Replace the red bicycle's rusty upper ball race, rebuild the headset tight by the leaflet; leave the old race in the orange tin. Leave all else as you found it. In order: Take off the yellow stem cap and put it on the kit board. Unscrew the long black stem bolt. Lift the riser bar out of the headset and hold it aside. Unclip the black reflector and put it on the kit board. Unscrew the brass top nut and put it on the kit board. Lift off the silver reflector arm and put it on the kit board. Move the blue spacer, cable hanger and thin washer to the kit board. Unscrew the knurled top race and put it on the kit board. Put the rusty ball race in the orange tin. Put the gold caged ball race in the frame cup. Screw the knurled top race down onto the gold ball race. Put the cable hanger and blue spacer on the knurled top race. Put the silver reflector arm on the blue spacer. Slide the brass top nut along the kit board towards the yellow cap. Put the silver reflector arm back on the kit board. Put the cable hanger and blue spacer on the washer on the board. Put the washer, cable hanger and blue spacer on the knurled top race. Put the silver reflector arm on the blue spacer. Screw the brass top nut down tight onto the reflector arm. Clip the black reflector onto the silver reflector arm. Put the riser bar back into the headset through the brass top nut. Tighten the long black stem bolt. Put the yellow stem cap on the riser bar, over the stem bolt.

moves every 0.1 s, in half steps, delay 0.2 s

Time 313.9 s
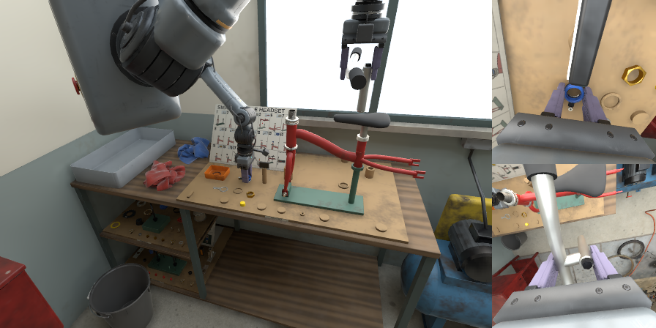C530 R568540424500600500594500467061e533458358 L492666506500600500467500406035e449542533

hold
L500498500
hold
L502498500
hold
L502500498
L502502500
L500504500
L500502500
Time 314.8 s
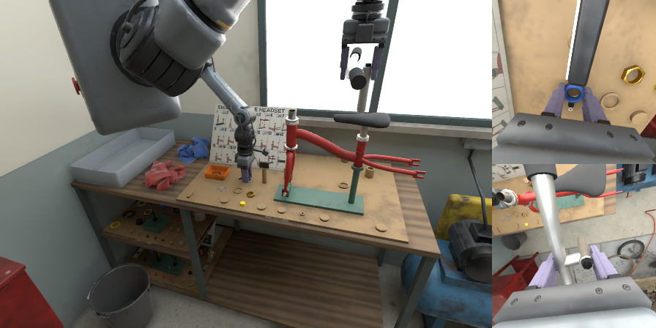C530 R568540424500600500594500467061e533458358 L492666505500600500467500406035e450542533

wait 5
L500502500500500500510
L500502500500500500507
hold
hold
hold
hold
